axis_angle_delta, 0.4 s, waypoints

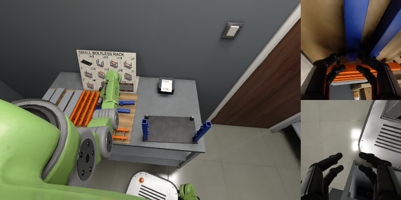R 158 -220 517, -1 -21 -98, -31 93 -19, 40, tips 18 -28 147, 18 28 147, -18 28 147, -18 -28 147. L 472 533 856, -29 45 -84, -92 -37 12, 28, tips 18 22 147, 18 -22 147, -18 -22 147, -18 22 147. Base. Head 20 55. Camera 100 26 1625, 54 20 -82, 34 -94 0

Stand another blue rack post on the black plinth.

right position: 0.0 0.0 0.0; rotation: 0.82 0.57 -0.03 0.1; gripper: 4.0; thumb: 0.0 0.0 0.1; index: 0.0 0.0 0.0; middle: 0.0 0.0 0.0; ring: 0.0 0.0 0.0
left position: 0.0 0.0 0.0; gripper: 1.7; thumb: 0.0 -0.5 0.0; index: 0.0 0.5 0.0; middle: 0.0 0.6 0.0; ring: 0.0 -0.5 0.0
base: 0.0 0.0 0.0
